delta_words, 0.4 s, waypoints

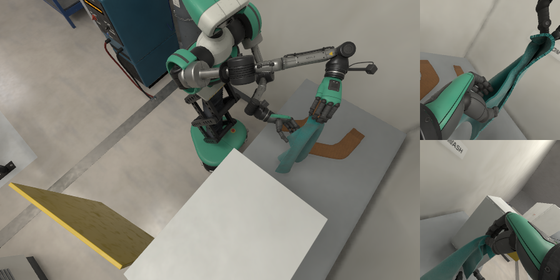R 366 651 361, -14 91 -39, -30 -42 -86, 0, tips 14 45 122, 19 58 125, 4 56 125, -12 52 122, -27 54 110. L 320 836 371, 36 28 -89, -93 0 -37, 37, tips 14 -21 124, 21 -72 125, 4 -73 125, -12 -73 122, -28 -75 109. Base. Camera 1993, -5 91 40, 100 5 0

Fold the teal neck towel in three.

R left 1 tipaway 0t507535477i501476489m501488494 L right 3 down 1 near 5 tipaway 0 open 1t500500500i500500500m500500499r500501500l500500500
